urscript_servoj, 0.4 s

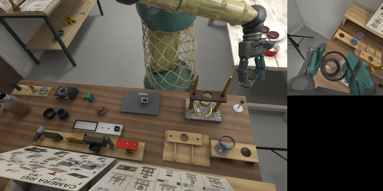R joints 115 21 64 111 66 75 107, 773 31 269, 62 -13 -77, -20 -98 0, 54. Torso joints 618. Camera 1103 -476 846, -57 9 -81, 30 95 -11
servoj([2.0108, 0.3631, 1.1160, 1.9404, 1.1531, 1.3022, 1.8726])
rq_move(131)
set_torso([0.618])

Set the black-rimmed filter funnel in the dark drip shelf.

servoj([2.0524, 0.4220, 1.1163, 2.1133, 1.2038, 1.4601, 2.0933])
rq_move(154)
